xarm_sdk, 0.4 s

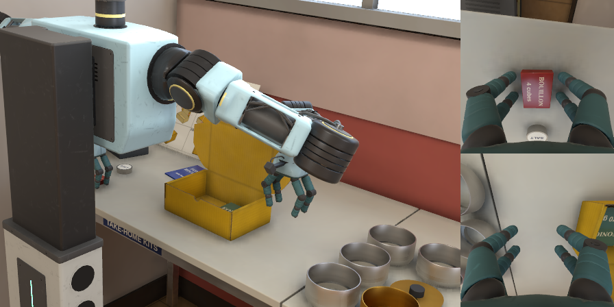R 358 -271 915, 0 0 -100, 1 100 0, 58, tips 19 -37 131, 19 37 131, -19 37 131, -19 -37 131. L 276 381 797, 0 -1 -100, -9 100 -1, 62, tips 19 39 131, 19 -39 131, -19 -40 131, -19 40 131. Base. Camera -744 -1010 1520, 72 60 -35, 66 -75 6
right.set_servo_cartesian([357.8, -270.6, 914.8, -179.9, -0.2, 179.2])
right.set_gripper_position(440)
right.move_thumb(18.5, -36.9, 131.3)
right.move_index(18.6, 37.1, 131.1)
right.move_middle(-18.6, 37.2, 130.9)
right.move_ring(-18.6, -37.1, 131.0)
left.set_servo_cartesian([276.4, 381.1, 797.0, -179.7, 0.2, -174.7])
left.set_gripper_position(470)
left.move_thumb(18.5, 38.7, 131.1)
left.move_index(18.6, -39.2, 131.3)
left.move_middle(-18.6, -39.6, 131.3)
left.move_ring(-18.6, 39.7, 131.4)
base.move(0.0, 0.0, 0.0)

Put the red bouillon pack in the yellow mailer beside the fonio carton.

right.set_servo_cartesian([357.7, -270.7, 914.8, -180.0, -0.2, 179.2])
right.set_gripper_position(442)
right.move_thumb(18.5, -37.2, 131.3)
right.move_index(18.6, 37.0, 130.9)
right.move_middle(-18.6, 37.8, 131.2)
right.move_ring(-18.6, -37.2, 130.9)
left.set_servo_cartesian([276.9, 381.2, 796.3, -179.7, 0.2, -174.7])
left.set_gripper_position(419)
left.move_thumb(18.5, 33.7, 131.1)
left.move_index(18.6, -34.2, 131.2)
left.move_middle(-18.6, -34.6, 131.3)
left.move_ring(-18.6, 35.7, 131.4)
base.move(0.1, 0.1, 0.0)
